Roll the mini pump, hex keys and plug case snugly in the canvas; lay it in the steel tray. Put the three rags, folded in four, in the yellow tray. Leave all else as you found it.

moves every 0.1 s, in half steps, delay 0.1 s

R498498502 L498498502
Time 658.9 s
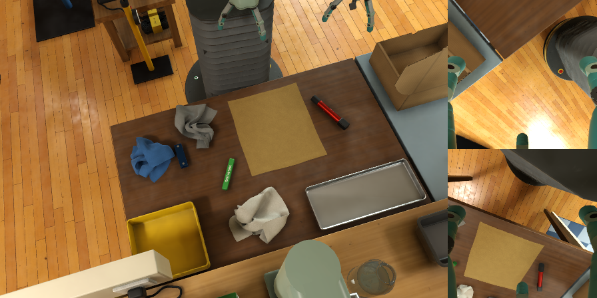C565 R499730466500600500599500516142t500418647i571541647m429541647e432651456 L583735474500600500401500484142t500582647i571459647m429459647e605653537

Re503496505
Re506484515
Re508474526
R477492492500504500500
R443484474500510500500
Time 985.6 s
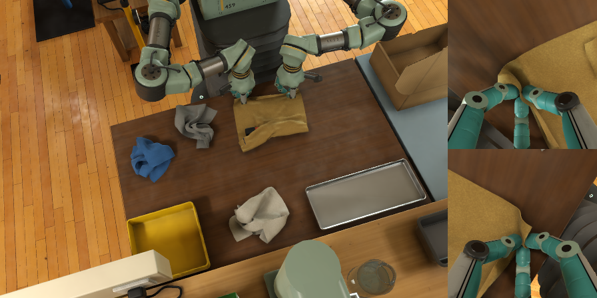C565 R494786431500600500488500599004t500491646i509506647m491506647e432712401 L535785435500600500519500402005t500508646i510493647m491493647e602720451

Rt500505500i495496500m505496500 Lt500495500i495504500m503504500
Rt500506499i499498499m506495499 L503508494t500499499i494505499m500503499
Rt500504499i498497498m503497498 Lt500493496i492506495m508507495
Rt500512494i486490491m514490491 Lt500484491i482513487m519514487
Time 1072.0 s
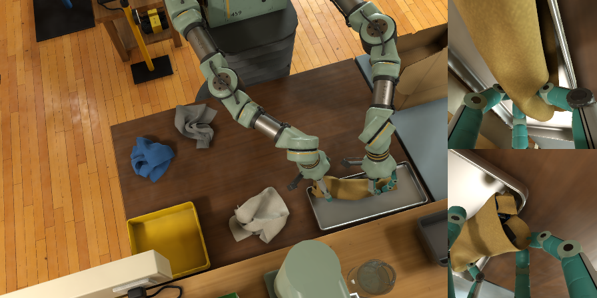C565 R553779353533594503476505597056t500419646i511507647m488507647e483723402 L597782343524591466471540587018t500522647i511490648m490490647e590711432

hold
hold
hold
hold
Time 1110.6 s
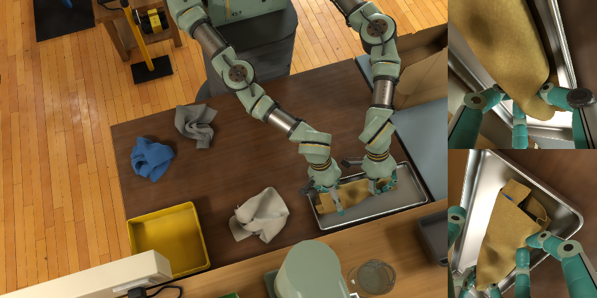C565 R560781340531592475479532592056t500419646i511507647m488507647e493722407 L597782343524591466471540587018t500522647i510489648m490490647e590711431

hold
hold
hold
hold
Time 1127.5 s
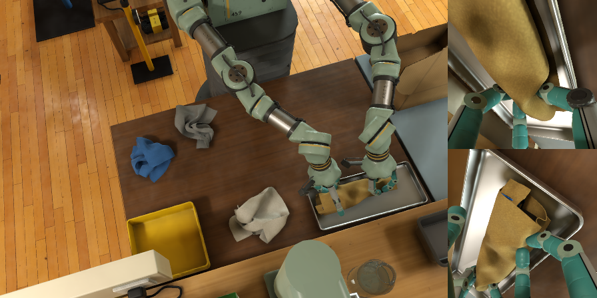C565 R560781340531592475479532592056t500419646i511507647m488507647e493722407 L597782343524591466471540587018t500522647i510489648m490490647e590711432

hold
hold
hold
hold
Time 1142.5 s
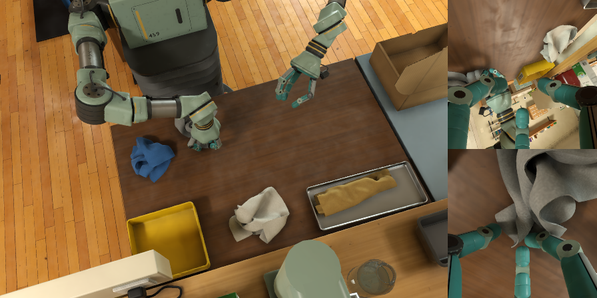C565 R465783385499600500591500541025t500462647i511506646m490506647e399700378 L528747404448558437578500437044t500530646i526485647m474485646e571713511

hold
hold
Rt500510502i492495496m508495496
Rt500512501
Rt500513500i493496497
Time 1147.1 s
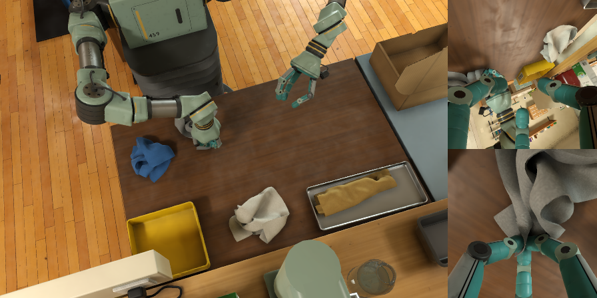C565 R465783385499600500591500541000t500494645i506507646m494506645e399700378 L528747404448558437578500437044t500530646i526485647m474485646e571713511

R495462503
R495460505
R497458504
R499450504492500497500
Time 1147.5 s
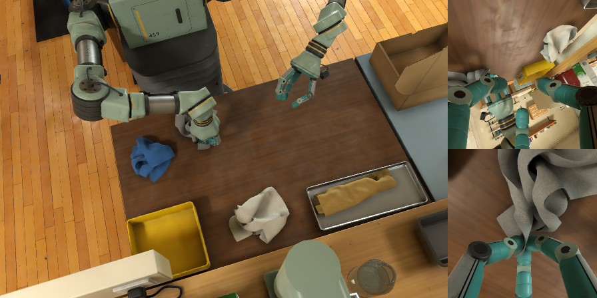C565 R465777385500600500591500541000t500494645i507507646m494506645e399696378 L528747404448558437578500437044t500530646i526485647m474485646e571713511

R502440502487500494500
R502432500479500490500
R502428500478500488500
R502426500478500488500
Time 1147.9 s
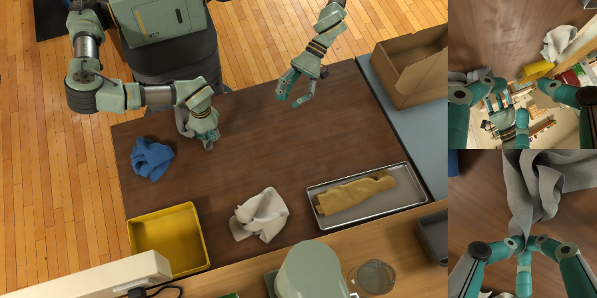C565 R466769385503600493591500541000t500494645i507507646m494506645e397689380 L528747404448558437578500437044t500530646i526485647m474485646e571713511

R502426500478500488500
R504426501477500490500
R504426499475500490500
R504426501475500490500
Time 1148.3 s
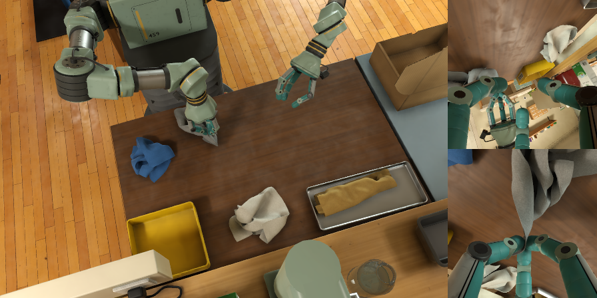C565 R466758384509598481591500541000t500494645i507507646m494506645e395680382 L528747404448558437578500437044t500530646i526485647m474485646e571713511

R504426501475500490500
R507426497477500490500
R513424494479500490500
R518424491479500490500
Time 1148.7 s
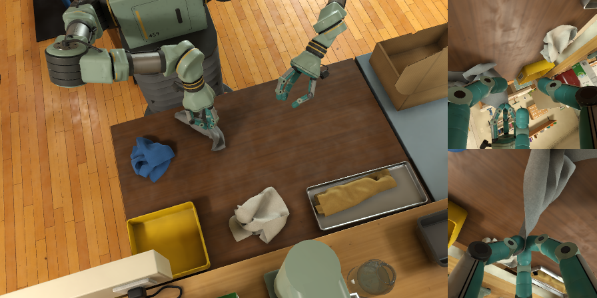C565 R468746383514594469591500541000t500494645i507507646m494506645e394671386 L528747404448558437578500437044t500530646i526485647m474485646e571713511

R520424491479500490500
R520424491479500490500
R520422491479500490500
R520422491479500490500
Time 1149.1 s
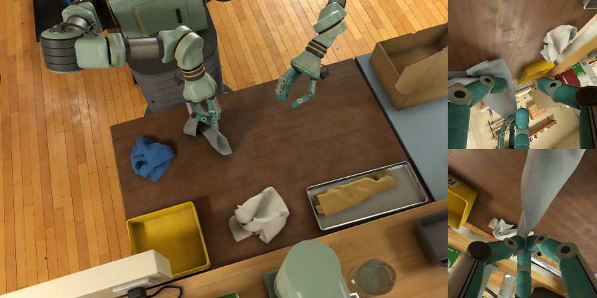C565 R471735382518589459591500541000t500494645i507507646m494506645e394663391 L528747404448558437578500437044t500530646i526485647m474485646e571713511

R520422491479500490500
R520422491479500490500
R520422491481500491500
R520424491481500491500
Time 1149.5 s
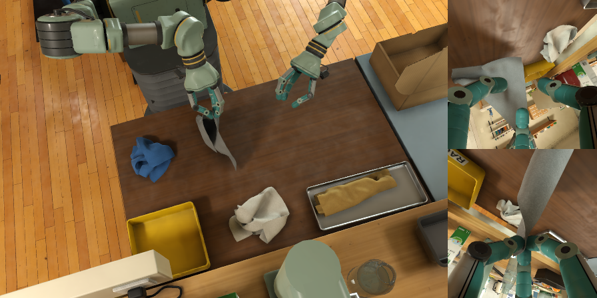C565 R475723380522583449591500541000t500494645i507507646m494506645e394657395 L528747404448558437578500437044t500530646i526485647m474485646e571713511

R520424489481500491500
R522428488485500493500
R527434486
R529438487
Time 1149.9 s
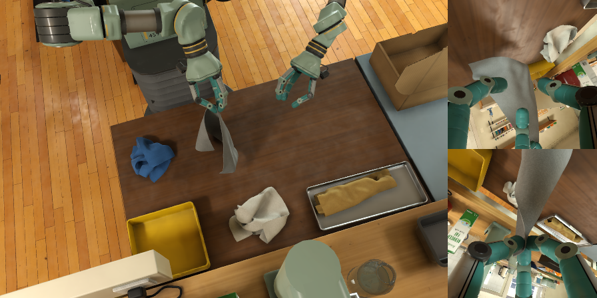C565 R479712377526578442591500541000t500494645i507507646m494506645e395652399 L528747404448558437578500437044t500530646i526485647m474485646e571713510

R529440485
R529440485
R529440485
R529440485
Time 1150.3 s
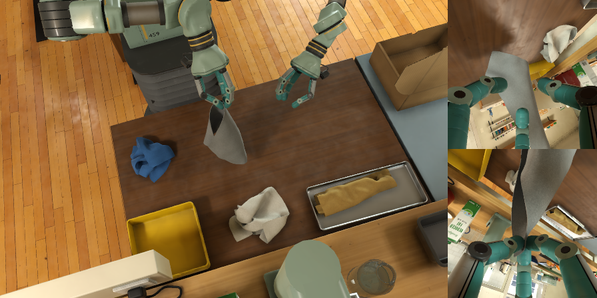C565 R484703375526577441591501541000t500494645i507507646m494506645e398651402 L528747404448558437578500437044t500530646i526485647m474485646e571713510

R527442484
R524452488
R520464489
R515474492
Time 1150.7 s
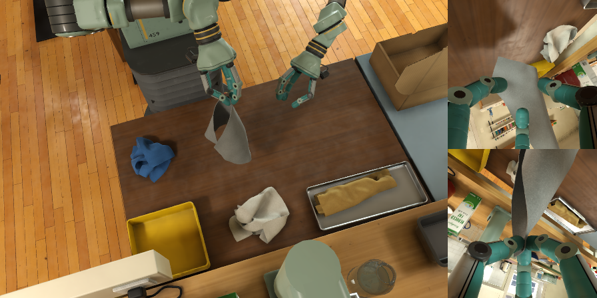C565 R488695372526577442591500541000t500494645i507507646m494506645e402650404 L528747404448558437578500437044t500530646i526485647m474485646e571713510

R513480492
R507486495
hold
hold
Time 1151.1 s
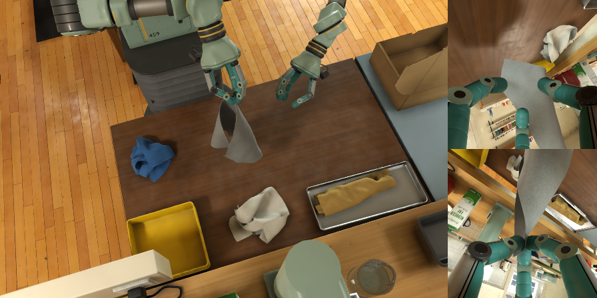C565 R491692371526577442591500541000t500494645i507507646m494506645e404650405 L528747404448558437578500437044t500530646i526485647m474485646e571713510

R498496502
hold
hold
hold
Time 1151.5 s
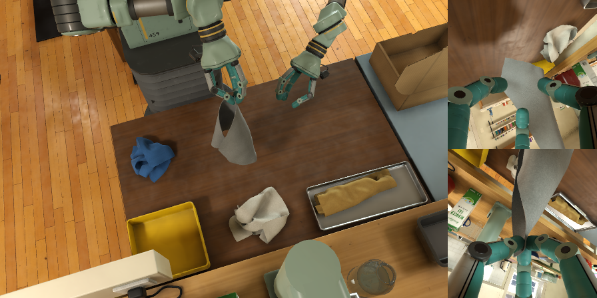C565 R491692371526577441591500541000t500494645i507507646m494506645e405650405 L528747404448558437578500437044t500530646i526485647m474485646e571713510

hold
hold
hold
hold
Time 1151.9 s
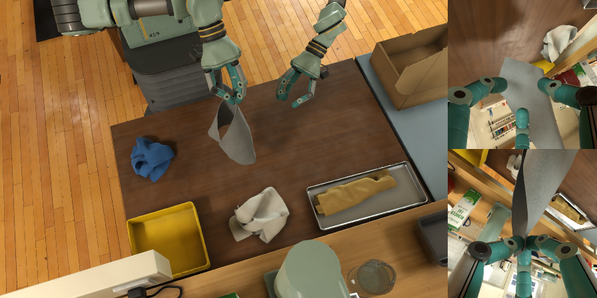C565 R491692371526577441591500541000t500494645i507507646m494506645e405650405 L528747404448558437578500437044t500530646i526485647m474485646e571713510

hold
hold
hold
hold
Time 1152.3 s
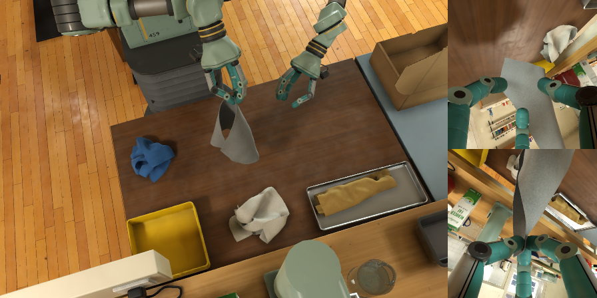C565 R491692371526577441591500541000t500494645i507507646m494506645e405650405 L528747404448558437578500437044t500530646i526485647m474485646e571713510

hold
hold
hold
hold
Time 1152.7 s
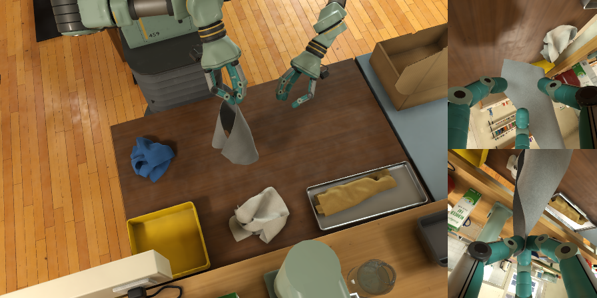C565 R491692371526577441591500541000t500494645i507507646m494506645e405650405 L528747404448558437578500437044t500530646i526485647m474485646e571713510

hold
hold
hold
hold
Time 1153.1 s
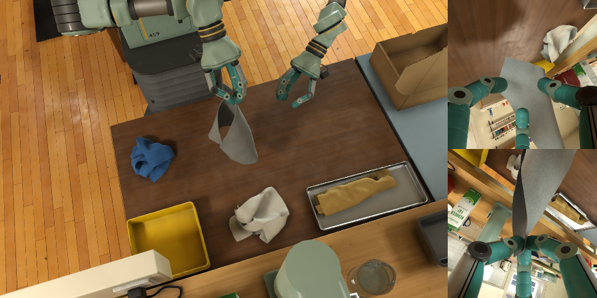C565 R491692371526577441591500541000t500494645i507507646m494506645e405650405 L528747404448558437578500437044t500530646i526485647m474485646e571713510

hold
hold
hold
hold
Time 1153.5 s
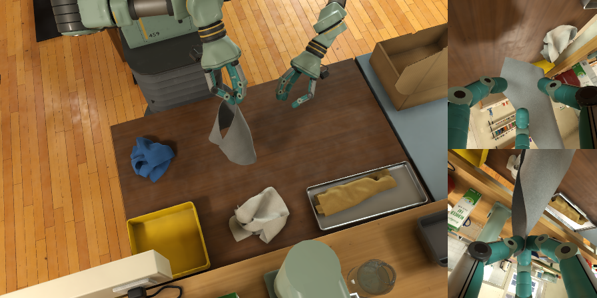C565 R491692371526577441591500541000t500494645i507507646m494506645e405650405 L528747404448558437578500437044t500530646i526485647m474485646e571713510

hold
hold
hold
hold
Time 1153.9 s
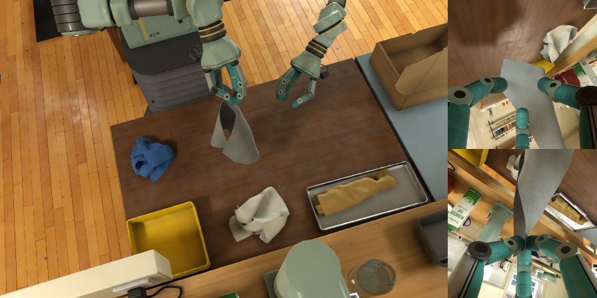C565 R491692371526577441591500541000t500494645i507507646m494506645e405650405 L528747404448558437578500437044t500530646i526485647m474485646e571713510

hold
hold
hold
hold
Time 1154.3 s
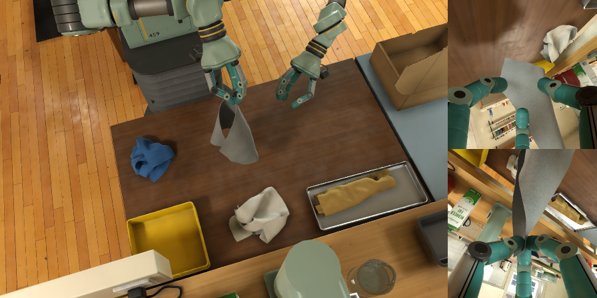C565 R491692371526577441591500541000t500494645i507507646m494506645e405650405 L528747404448558437578500437044t500530646i526485647m474485646e571713510

hold
hold
hold
hold
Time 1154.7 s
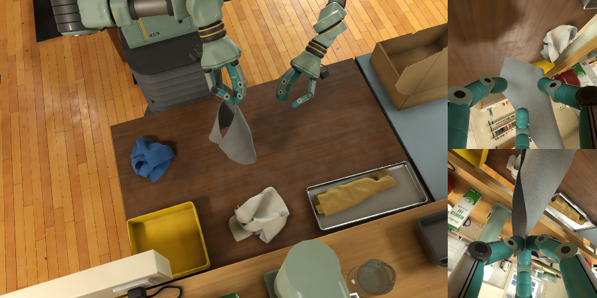C565 R491692371526577441591500541000t500494645i507507646m494506645e405650405 L528747404448558437578500437044t500530646i526485647m474485646e571713510

hold
hold
hold
hold
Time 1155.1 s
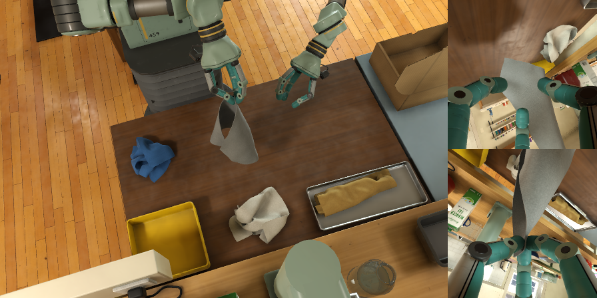C565 R491692371526577441591500541000t500494645i507507646m494506645e405650405 L528747404448558437578500437044t500530646i526485647m474485646e571713510

hold
hold
hold
hold
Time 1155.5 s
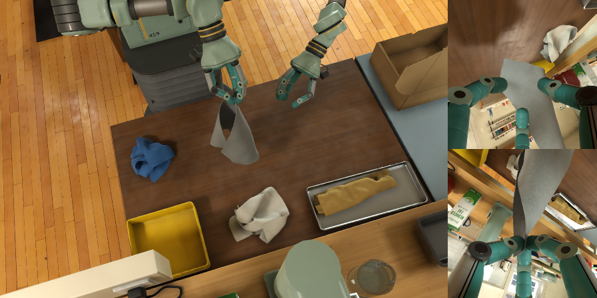C565 R491692371526577441591500541000t500494645i507507646m494506645e405650405 L528747404448558437578500437044t500530646i526485647m474485646e571713510

hold
hold
hold
hold
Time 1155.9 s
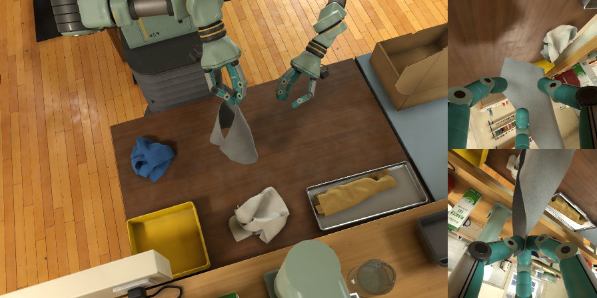C565 R491692371526577441591500541000t500494645i507507646m494506645e405650405 L528747404448558437578500437044t500530646i526485647m474485646e571713510

hold
hold
hold
hold
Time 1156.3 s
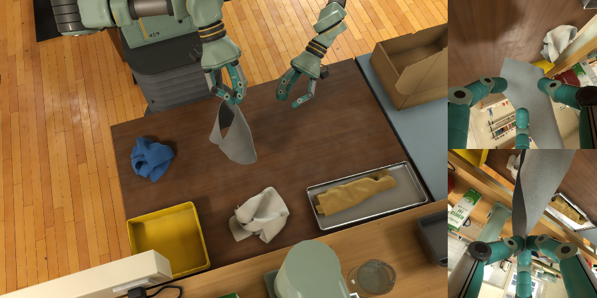C565 R491692371526577441591500541000t500494645i507507646m494506645e405650405 L528747404448558437578500437044t500530646i526485647m474485646e571713510

hold
hold
hold
hold
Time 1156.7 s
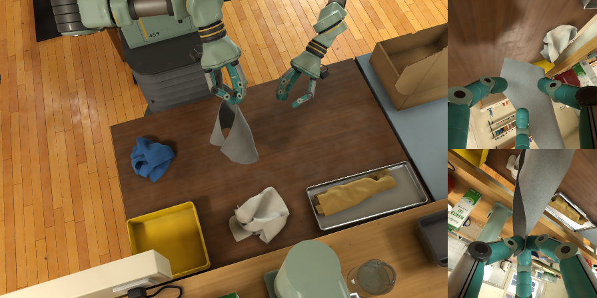C565 R491692371526577441591500541000t500494645i507507646m494506645e405650405 L528747404448558437578500437044t500530646i526485647m474485646e571713510

hold
hold
R493498503500488502500 L498498500500504500500
R489498504499476506500 L499496496500510500500
R487498504499464508500 L499496492500514500500
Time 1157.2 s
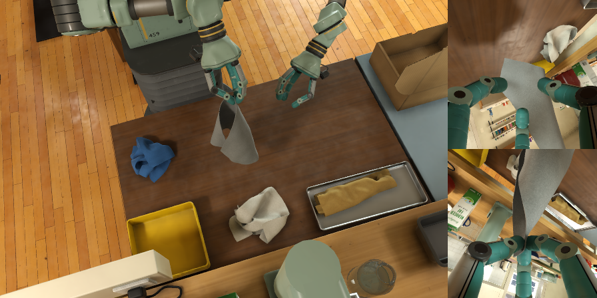C565 R491692371526577442591501542000t500494645i507507646m494506645e404651405 L528747404448558437577500437044t500530646i526485647m474485646e571713510

R486498502498460510500 L500494488498516502500
R485500504498458510500 L500496488498516502500
R485500504498458512500 L500496490498516502500
R487500506498456512500 L500496490500516500500
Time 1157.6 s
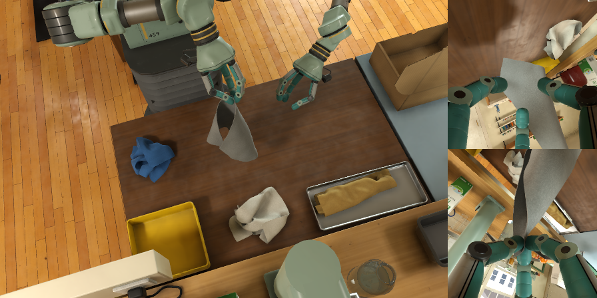C565 R489692371533578447581505558000t500494645i507507646m495506645e399654400 L528747402443557441572500431044t500530646i526485647m474485646e572713507

R487498504498458512500 L500494490500516500500
R487498504498458510500 L500494490500516500500
R485500504500458510500 L498494489498516502500
R485500504500458510500 L500496490498516502500
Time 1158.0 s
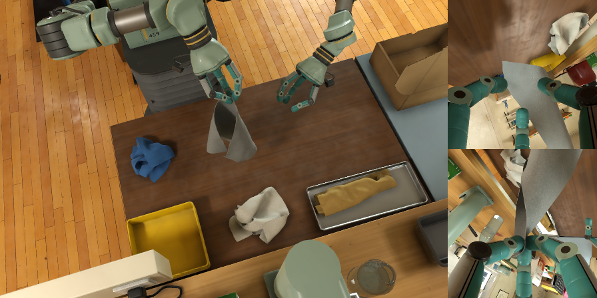C565 R488693372540580455565510575000t500494645i507507646m495506645e395658395 L529746401438557446566501425044t500530646i526485647m474485646e572714503

R485498504498456512500 L500496490498516502500
R487498504498456512500 L500494488500516502500e502496464
R487500504498458512500 L500494490500516500500
R487498504498458510500 L500494488500516500500
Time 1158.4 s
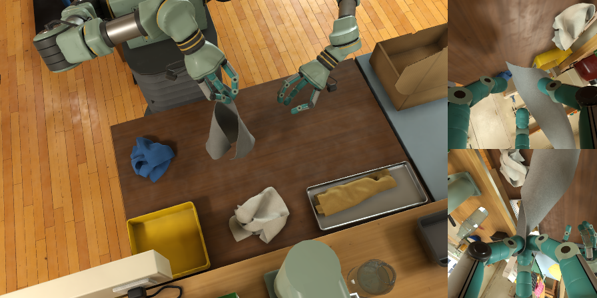C565 R486693373544582464545514588000t500494645i507507646m495506645e392663391 L529746399433556451559501420044t500530646i526485647m474485646e573714499

R487500504498458510500 L500496490498516500500
R487500504498458510500 L500496490498516500500
R487498504498458512500 L500496490498516502500
R487498504498458512500 L500496488500516502500
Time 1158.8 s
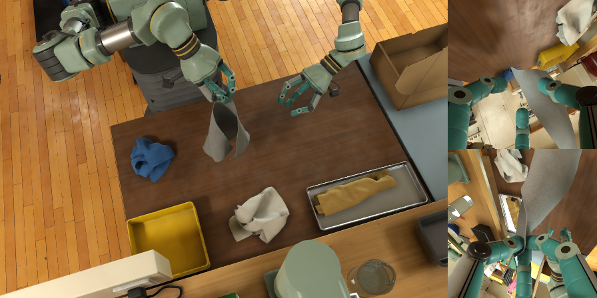C565 R485694373546585474524517596000t500494645i507507646m495506645e391666388 L529746397429555457552500415044t500530646i526485647m474485646e573714494

R487498506498458512500 L500496488500516502500
R489500506496458510500 L498496489500516500500
R489500506494458509500 L496496489500514500500
R489500506493458507500 L495496491500512500500e496514463
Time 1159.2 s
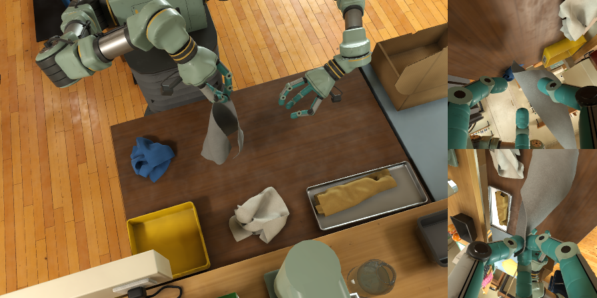C565 R484694374546587483501519598000t500494645i507507646m495506645e391669386 L529746395425554463545501411044t500530646i526485647m474485646e572714488

R489498506491458507500 L496494489500510500500e495520467
R489500506491456507500 L495496491500510500500e495526469
R491498507491456507500 L495496491500510500500e494530464
R491498505491458507500 L493496491500512500500e492532462
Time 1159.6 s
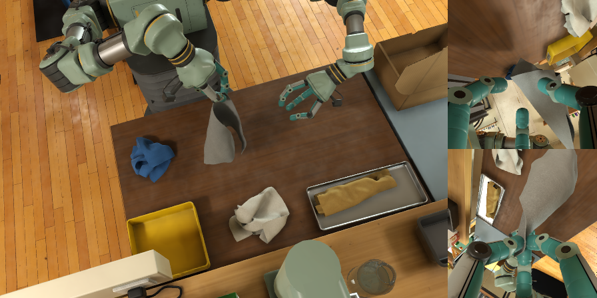C565 R482694375545589490478522595000t500494645i508507646m495506645e392673385 L529746394423554467539501408044t500530646i526485647m474485646e572716484

R491498507491458507500 L496496489500512500500e491532460
R491500505491458507500 L494496489500512500500e490530464
R491500507491458507500 L496498489500510500500e490530464
R491500507491458507500 L495498491500510500500e488534462
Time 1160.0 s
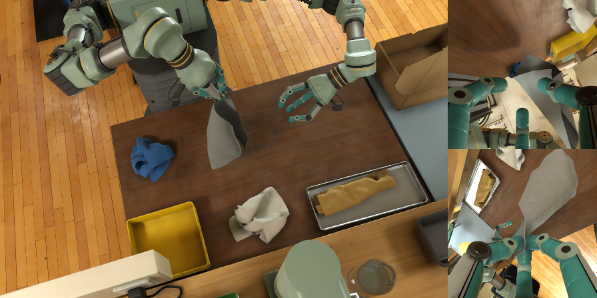C565 R481694375544590496456525586000t500494645i508507646m495506645e394675384 L529745392421554472533501406044t500530646i526485647m474485646e571721479

R489498506491458507500 L495496491500510500500e487534457
R491498507491456507500 L495496491498512500500e485536459
R491498507491456507500 L493496491498512500500e483536457
R491500507491458507500 L494496489500510500500e481536454
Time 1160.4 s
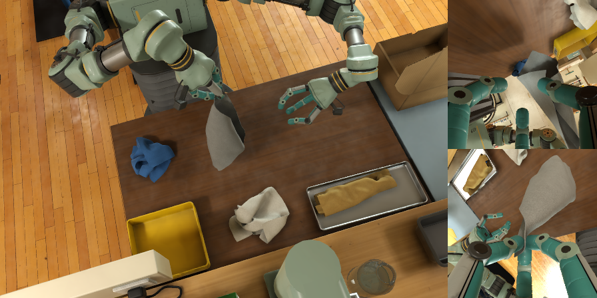C565 R480695376541591501437527573000t500494645i508507646m495506645e396676384 L528745390419554477528501404044t500530646i526485647m474485646e569726474

R491500507491458507500 L494496489500510500500e479536454
R491500507491458507500 L494496489500510500500e474544449
R491500507491458507500 L493496491500512500500e470546448
R491498507491458507500 L493496493500510500500e464556439
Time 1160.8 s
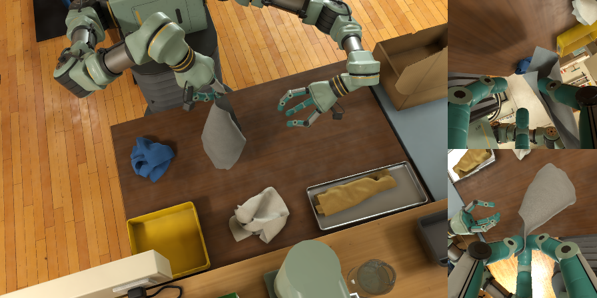C565 R479695377536593506421528555000t500494645i508507646m495506645e398677384 L528745389418554481522500403044t500530646i526485647m474485646e566731468

R491498507491458507500 L495498493500508500500e459560442
R491498507491458507500 L497500495e465550454
R491498507491456507500 L498502498e476532472
R491498507491456507500 Le487514482
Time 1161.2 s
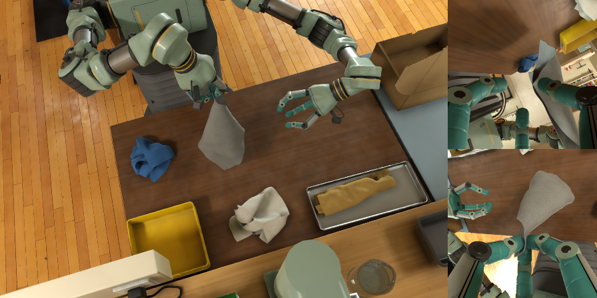C565 R478695378531595509410527535000t500494645i508507646m495506645e401677385 L527745387417554485518500402044t500530646i526485647m474485646e561740460

R491498507491460507500
R491498507493470505500 L498498500
hold
hold
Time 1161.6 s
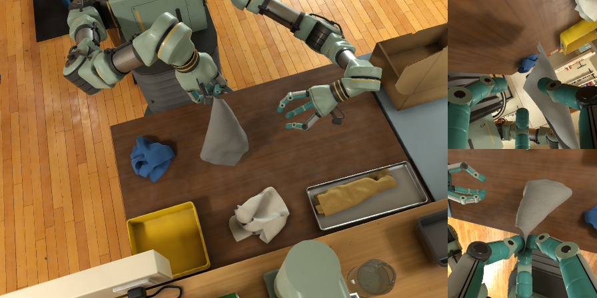C565 R477695379526596511404524514000t500494645i508507646m495506645e404677386 L528745387417554485518500402044t500530646i526485647m474485646e560742459

hold
R498498502
hold
hold
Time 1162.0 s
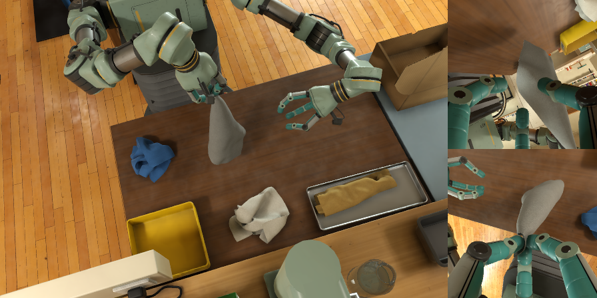C565 R477696379525596511403524510000t500494645i508507646m496506645e404676386 L528746387417554485517500402044t500530646i526485647m474485646e560742458

hold
hold
hold
hold
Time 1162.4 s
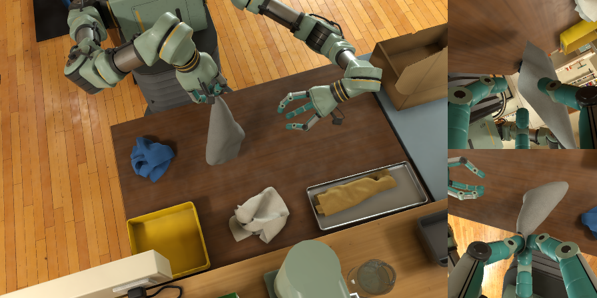C565 R477696379525596511403524510000t500494645i508507646m496506645e404676386 L528746387417554485517500402044t500530646i526485647m474485646e560742458

hold
hold
hold
hold
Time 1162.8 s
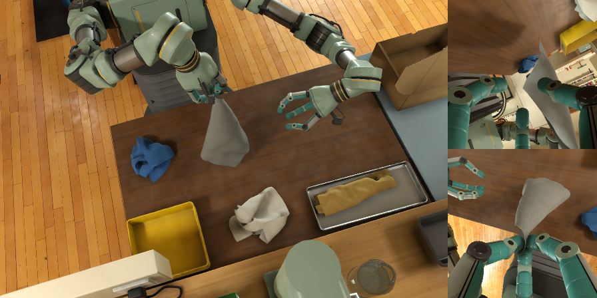C565 R477696379525596511403524510000t500494645i508507646m496506645e404676386 L528746387417554485517500402044t500530646i526485647m474485646e560742458

hold
hold
hold
hold
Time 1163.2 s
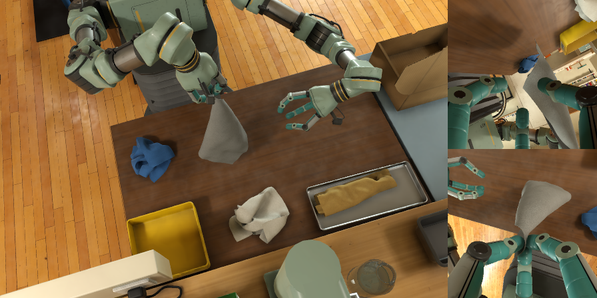C565 R477696379525596511403524510000t500494645i508507646m496506645e404676386 L528746387417554485517500402044t500530646i526485647m474485646e560742458

hold
hold
hold
hold
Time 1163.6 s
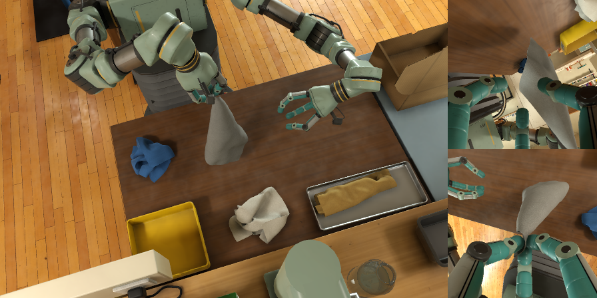C565 R477696379525596511403524510000t500494645i508507646m496506645e404676386 L528746387417554485517500402044t500530646i526485647m474485646e560742458

hold
hold
hold
hold
